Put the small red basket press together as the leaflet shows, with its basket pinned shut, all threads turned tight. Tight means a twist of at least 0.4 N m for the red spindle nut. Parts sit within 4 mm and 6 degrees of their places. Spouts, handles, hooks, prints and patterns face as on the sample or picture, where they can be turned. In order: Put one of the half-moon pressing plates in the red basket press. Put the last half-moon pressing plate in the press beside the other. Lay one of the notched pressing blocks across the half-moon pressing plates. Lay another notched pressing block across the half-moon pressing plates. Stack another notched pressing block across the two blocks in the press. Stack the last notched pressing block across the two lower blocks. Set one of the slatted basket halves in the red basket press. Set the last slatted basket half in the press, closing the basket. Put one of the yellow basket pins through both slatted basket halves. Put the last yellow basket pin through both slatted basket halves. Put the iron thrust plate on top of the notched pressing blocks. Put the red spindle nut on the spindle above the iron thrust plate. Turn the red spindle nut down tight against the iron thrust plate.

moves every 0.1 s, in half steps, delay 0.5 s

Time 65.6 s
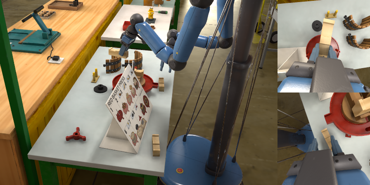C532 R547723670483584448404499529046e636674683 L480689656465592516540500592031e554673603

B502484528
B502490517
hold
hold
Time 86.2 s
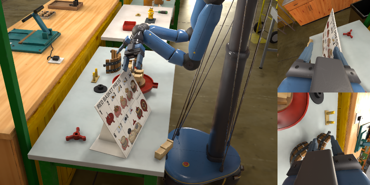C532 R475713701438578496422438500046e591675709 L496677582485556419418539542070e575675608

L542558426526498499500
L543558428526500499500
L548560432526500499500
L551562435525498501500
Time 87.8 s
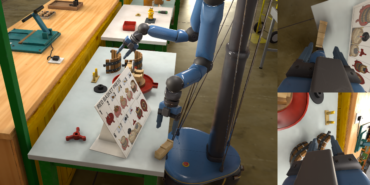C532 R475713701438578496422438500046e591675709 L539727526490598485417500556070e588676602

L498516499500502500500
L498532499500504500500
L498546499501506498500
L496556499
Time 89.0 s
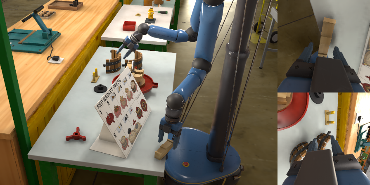C532 R475713701438578496422438500046e591675709 L541746524492599489419500558070e586676598

L500500500500500500460
L500500500500500500460
L500498500500500500460
hold
L500500500500500500460
L500500500500500500460
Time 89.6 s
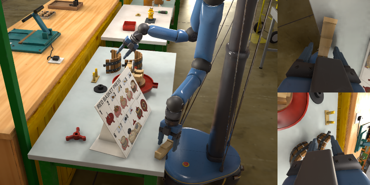C532 R475713701438578496422438500046e591675709 L541749523492599489419500558070e585676598

L500500500500500500490
L500500500500500500490
L500500500500502500490
hold
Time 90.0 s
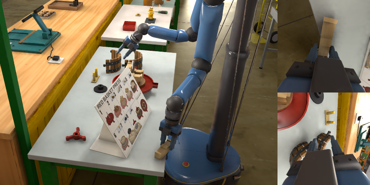C532 R475713701438578496422438500046e591675709 L541748523492599489419500558034e585676598

L500500500500500500500
hold
hold
hold
hold
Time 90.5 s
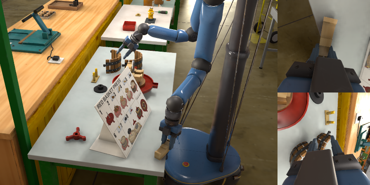C532 R475713701438578496422438500046e591675709 L541749523492599489419500559031e585676598

R497500514513504498505 L502484501
R495498532527510495500 L499466502500502500500
R492494552543516486500 L492446512497510501500
R492494569556520473500 L483430524496520501500
R493494578557522459500 L476422538496532501500
R497492580549522447500 L470418549493542502500
R498490571533520444500 L465416556492546504500
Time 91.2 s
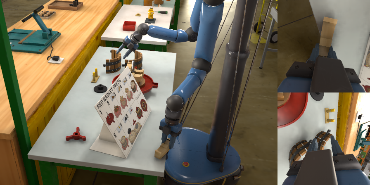C532 R474713704439579502421439497046e590675709 L541746524492599489419500559031e586676598

R501492562520518445500 L465414557492548504500
R503492544509514458500 L465414556492548504500
R503494527503508474500 L465414556492548504500
R502496511500504487500 L465414557492548504500
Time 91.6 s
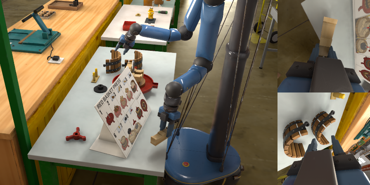C532 R473712718461582541408462489051e577672706 L537731530489599487431502573031e588676602

L463414557494546506500
L456418557493544508500
L447422558493540508500
L439428559492534510500
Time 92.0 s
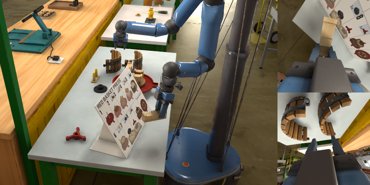C532 R473710730496584555400497498051e556662705 L529712542482597486461506592031e592676607

L430434558493528514500
L420442556496520518500
L415448554497516520500
L412456556497514520500
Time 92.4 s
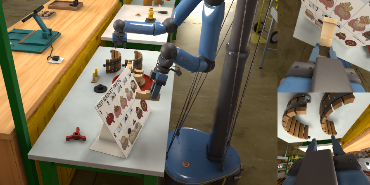C532 R473710731499584555400500499051e553660705 L520694554473595487493512599031e592676606

L410462557500514519500
L409466559499522515500
L410470561495530509500
L412474566490540503500
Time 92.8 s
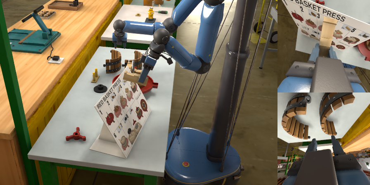C532 R473710731499584555400500499051e553660705 L505680567461591488510517598031e585676602

L417478570489550496500
L421482573486560493500
L426484575483566489500
L434488578481570487500
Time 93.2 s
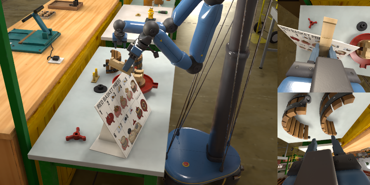C532 R473710731499584555400500499051e553660705 L485672579450586493522521595031e575675599

L444494580481572489500
L466506588486568493500
L493518595491558495500
L525532590499538497500
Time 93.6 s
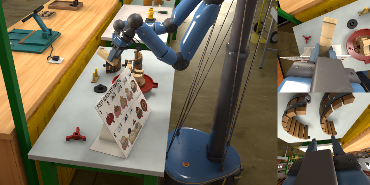C532 R473710731499584555400500499051e553660705 L468668595453588504558528576031e557670599

L553542578504518501500
L570546565507504505500
L577546557509496503500
L580544554510494501500
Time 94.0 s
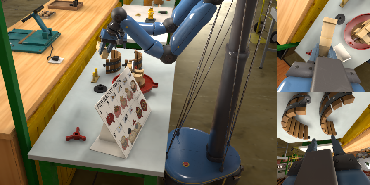C532 R473710731499584555400500499051e553660705 L457669613465593514590529533031e542663603

L584540551508496501500
L591532548505500498500
L595526543503504492500
L601520538498510487500
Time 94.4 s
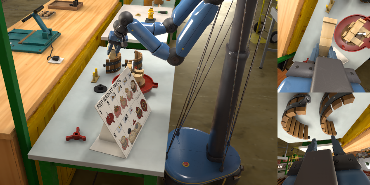C532 R473710731499584555400500499051e553660706 L469678630466592520593530523031e552668608

L601520532493518478500
L574546520487532472500
L536576511482544468500
L505584504482542472500
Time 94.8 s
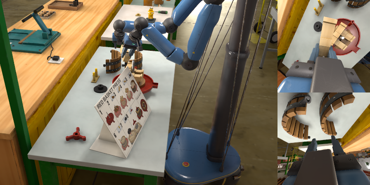C532 R473710731499584555400500499051e553660706 L488686641466591524593528526031e572674608

L487574500486532480500
L485550499491518490500
L490528499497508497500
L496512499
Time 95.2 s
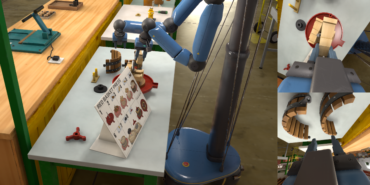C532 R473710731499584555400500499051e553660705 L506695647486597521599513506031e580675607

hold
hold
hold
R499516504 L496504501499498502500
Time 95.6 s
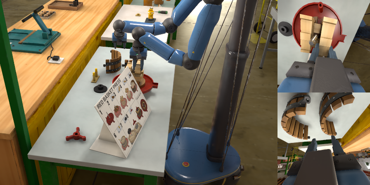C532 R472710731499584555400500499051e553660705 L504709648503599514599499485031e574674610

R499532508 L494508500
R499544515 L496514499500498500500
R498552516 L500518500
R499552515 L502518501
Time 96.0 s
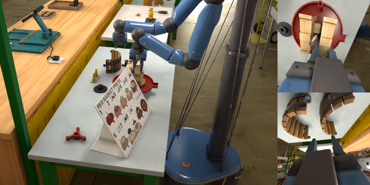C532 R473710731499584555400500499051e553660705 L504710647502599514599500485031e573674610

R500548513 L500514500
R500536511
R500524506 L501502498
R501512503
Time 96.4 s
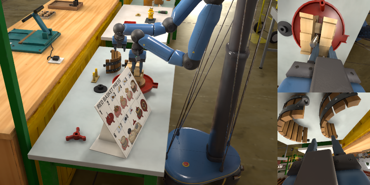C532 R472718733500584555400500499051e552660706 L503713647502599513599500486031e573674610

R502502501500498500500
hold
R500500500
hold
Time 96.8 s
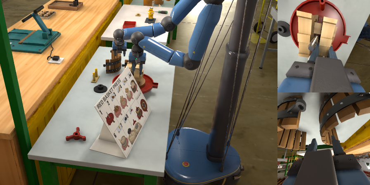C532 R472727736500584555400500499051e550658707 L503715647502599514599500486031e574675609

hold
R500498500500500500460 L502500501500500500514
R500498500500500500460
R500498500500500500460
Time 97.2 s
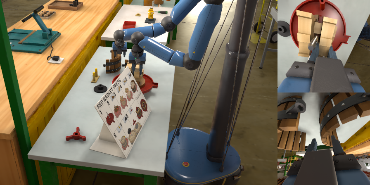C532 R472728736499584555400500498051e550658707 L503715647502599514599500486031e574675609

R500500500500500500460
R500500500500500500469
hold
hold
hold
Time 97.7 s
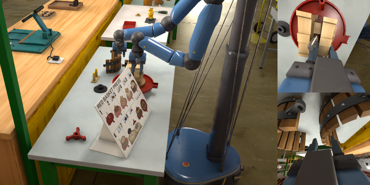C532 R472728736499584555400500498038e550658707 L503715647502599514599500486044e574675609

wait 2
R500484500 L500484500
R499466497499502504500 L500466500
R495454483498514523500 L503450499
R491452467498526542500 L510446495501500503500
R488458457491534554500 L535466485507502509500
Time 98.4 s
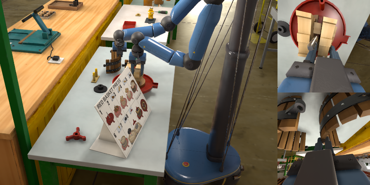C532 R472728736499584555400500498013e550658707 L503715647502599514599500486045e574675609

R485466452485538558500 L563494478515504516500
R487472448479540558500 L572512500525506513500
R487474447473540558500 L567520533530506506500
R486476450467540556500 L554524558531506496500
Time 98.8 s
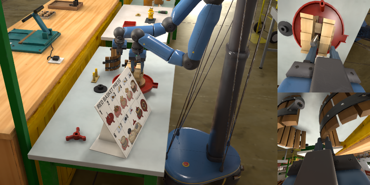C532 R472722735496584554400494502013e553660707 L503709647502599514599500486045e573674610

R484478450460538552500 L545524569531508490500
R484478450453538547500 L539522569529510483500
R485476448451538542500 L536520560525510479500
R487476447447536536500 L528514542517506483500
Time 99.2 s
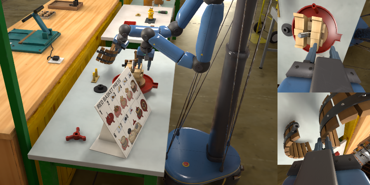C532 R469715724475583549416456532013e563666705 L514706645494597525598510484045e588676603

R490474445444536531500 L518506526508504488500
R491474448440536525500 L510502512505502493500
R489476447438536520500
R491476448436534513500
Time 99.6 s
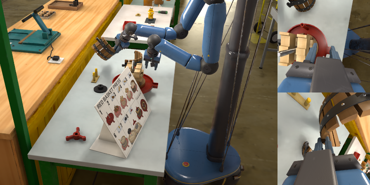C532 R465710713455582535452445568013e571669705 L525711659502589546598508481045e595676600

R492474446434534506500
R494474447435534498500
R494476447435534492500
R494476447435534485500
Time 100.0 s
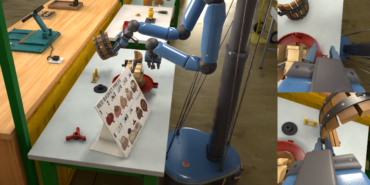C532 R463705701443581514485473595013e574671705 L529713666512584553598500478045e594676601

R496478447438534478500
R497480450442534473500
R499482449446534468500
R499484449450534463500
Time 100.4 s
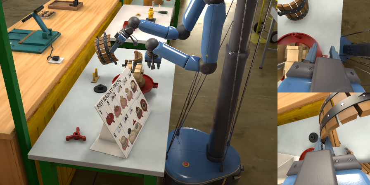C532 R461700690441580489513522597013e573670706 L529713666512584553598500478045e594676601

R499488449454536458500
R500498451459542455500
R503510450464542453500
R518526443471532449500
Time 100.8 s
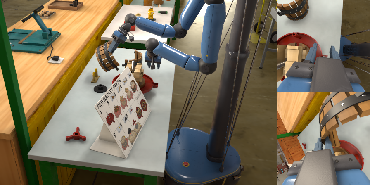C532 R460696678448579466543558569013e568668706 L529713666512584553598500478045e594676601

R534540440482520443500
R545536457493514438500
R544522478498510440500
R531532492500508458500
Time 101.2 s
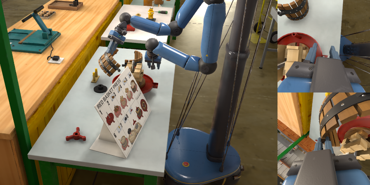C532 R460694667461578450577557530013e560665705 L529713666512584553598500478045e594676601

R515546499501504479500
R506542502502502494500
R501528503
hold
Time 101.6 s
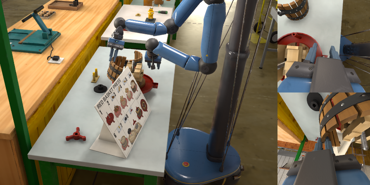C532 R466702655486582444598521507013e553660701 L529713666512584553598500478045e594676601

R502502501
hold
hold
R501502503501502496500
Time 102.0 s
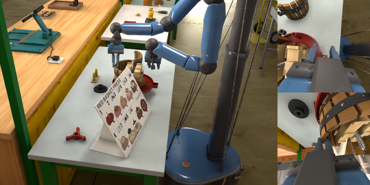C532 R470710654501583445600501503013e548656700 L529713666512584553598500478045e594676601

R501508504
R503506503501502498500
R506500500
R511498498
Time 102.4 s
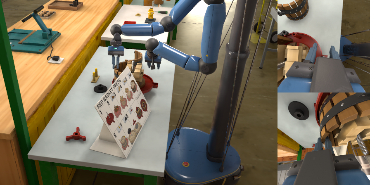C532 R470713654500584445600501502013e548656700 L529713666512584553598500478045e594676601

R516498497
R520498499
R518498498
R516498497
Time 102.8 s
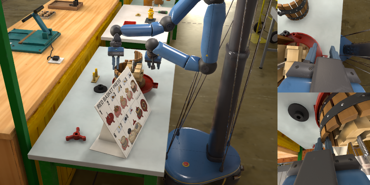C532 R470714654501584445600499501013e548656700 L529713666512584553598500478045e594676601

R511498498
hold
hold
R502498501
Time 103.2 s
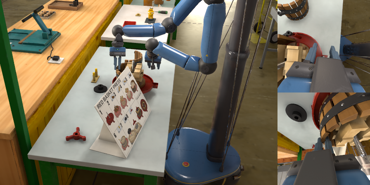C532 R473714654501584446600500501013e551658700 L529713666512584553598500478045e594676601

hold
R502500501500500500513
hold
hold
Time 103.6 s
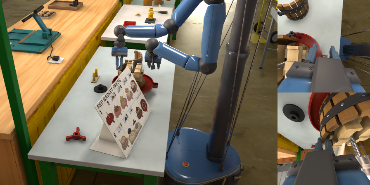C532 R476714654501584446600499501013e554660700 L529713666512584553598500478045e594676601

R500500500501500498500
hold
hold
hold
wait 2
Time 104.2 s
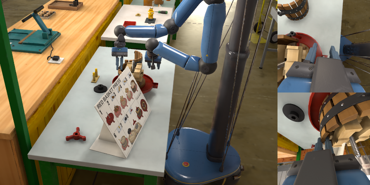C532 R476714654501584445600500501017e554660700 L529713666512584553598500478045e594676601

R501484504 L497498514500502500506
R501468509 L496498530
R498454516499498502500 L495494556500500500500
R493446525500494506500 L495492579
R475452546501484522500 L493492591
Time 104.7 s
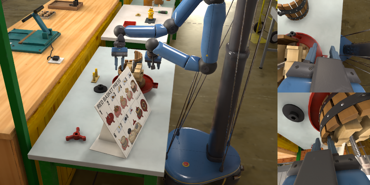C532 R476714654501584446600499501026e553660700 L529713666512584553598500478045e594676601

R457466565501470539500 L489490596
R444478580504462548500 L481492595
R437482586508458554500 L471494592
R437484588514456556500 L464494589
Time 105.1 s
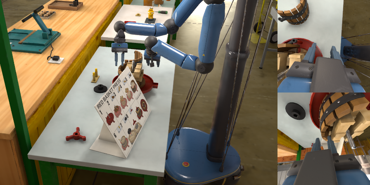C532 R475706656501584446600500502026e554660701 L528712675512584553597500477051e590676602

R437484588520456558500 L460494588
R436484590525456556500 L457494584
R438484590530456553500 L455496579
R436482590533456550500 L458496570
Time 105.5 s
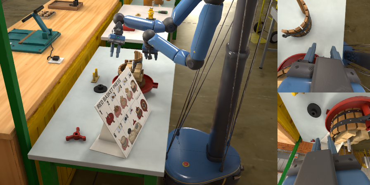C532 R465699671488583446592529525026e552660706 L525711695512584553597500477051e579675611

R438482590538456548500 L466496558
R437482592543456547500 L478498539
R440482591546458544500 L486498521
R440482591550458539500 L493498508
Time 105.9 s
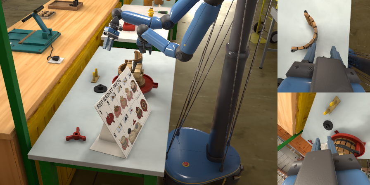C532 R451696691470582452559556558026e549657713 L516710714513584553597500477051e566670625

R440482589552460533500
R448484579548464526500
R457486567544470520500
R469490546531478513500
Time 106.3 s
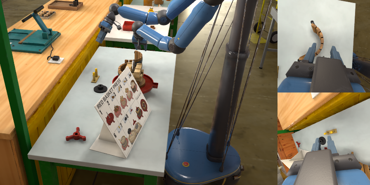C532 R437692711455581463515548587026e543652719 L509710726513584553597500477051e557664636

R482494527519488507500
R493496514509496503500
hold
hold
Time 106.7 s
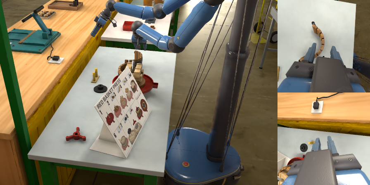C532 R425689729445580478480513597026e536644725 L509710726512584553597500477051e556663637

R501500498500500500500
L502502501
L502514505
L503530510
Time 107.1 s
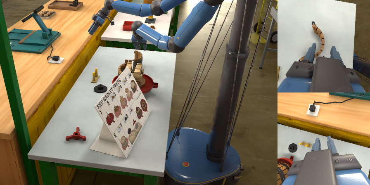C532 R421688735442580483472500596026e533639726 L509710726512584553597500477051e556663637

L502544513
L503552514
L505552515
L503548514
L503536510
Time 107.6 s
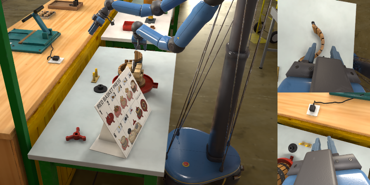C532 R421688735442580483472500596026e533640726 L509711727512584553597500477051e556663637

L502524507
L501512504
hold
hold
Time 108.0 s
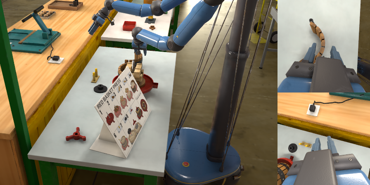C532 R421688735442580483472500596026e533640726 L509722730512584553597500477051e555661640

L501498498500500500460
R500498500 L501500498500500500460
L500500500500500500460
L500500500500500500460
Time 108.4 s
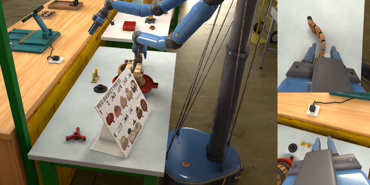C532 R421688735442580483472500596026e533640726 L510728732512584553597500477051e554660642

L500498500500500500472
hold
hold
hold
hold
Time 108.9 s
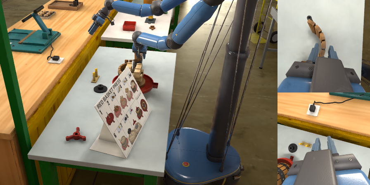C532 R421688735442580483472500596026e533640726 L510728731512584553597500477028e554660642

hold
L500484500
L503466499
L506446489501498503500
